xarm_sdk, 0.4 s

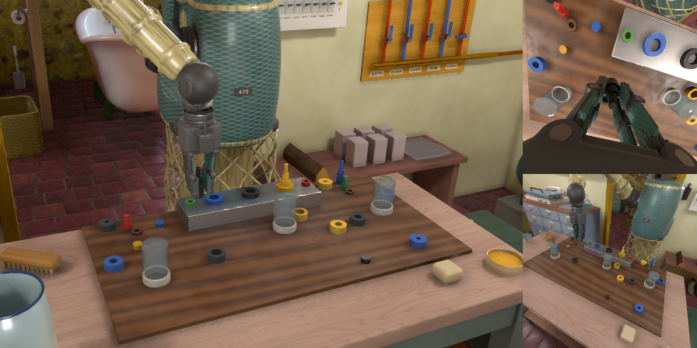R 746 -267 163, 1 0 -100, -10 100 0, 22. Camera 1878 -522 731, -85 30 -42, 32 95 3
arm.set_servo_cartesian([746.3, -266.8, 162.8, -179.8, 0.3, -174.3])
arm.set_gripper_position(166)

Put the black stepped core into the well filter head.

arm.set_servo_cartesian([693.0, -187.1, 144.9, -180.3, 0.4, -174.3])
arm.set_gripper_position(76)
